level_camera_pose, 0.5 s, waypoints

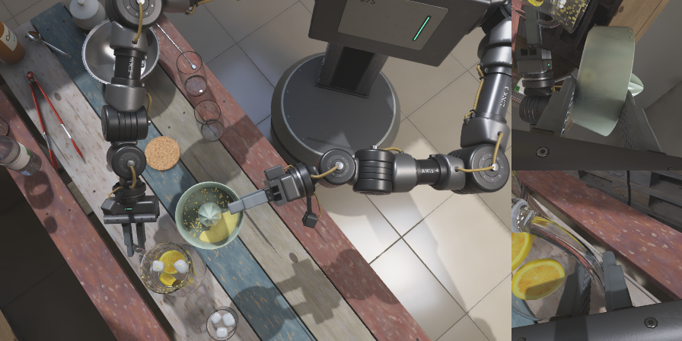R -265 973 74, 3 50 -87, -100 -1 -4, 14. L -39 821 146, -94 2 -35, 8 -96 -26, 42. Camera 1073, 0 97 26, 100 0 0
R434743268503550413400499496014 L490705286406502465508404474042

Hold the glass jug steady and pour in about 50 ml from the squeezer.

R434743269503550413400500496006 L492705287407501464509404475032
